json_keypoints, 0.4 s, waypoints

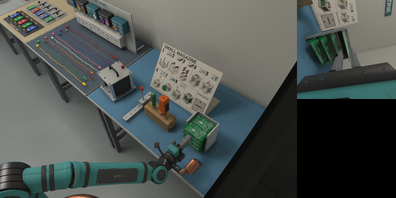R 698 -324 149, 99 -12 0, 0 0 100, 22. Base. Camera 174 -600 1142, 47 45 -76, 61 -78 -8
{"arm": {"points": [579.2, -309.8, 148.9, 698.3, -324.3, 128.0, 698.3, -324.3, 169.6]}, "base": [0.0, 0.0, 0.000]}

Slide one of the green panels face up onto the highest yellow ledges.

{"arm": {"points": [612.6, -311.8, 148.4, 731.7, -326.4, 127.4, 731.8, -326.4, 169.0]}, "base": [0.2, 0.1, 0.000]}
